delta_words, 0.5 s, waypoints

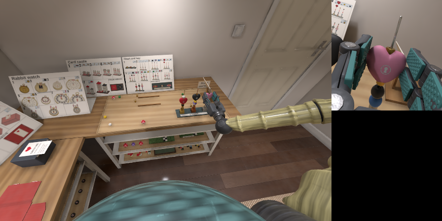R 285 491 623, -11 -10 99, 99 1 11, 51. Base. Head -7 45. Camera 652, 0 71 71, 100 0 0

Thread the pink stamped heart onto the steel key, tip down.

R down 6 tipaway 0 open 10 B500500500
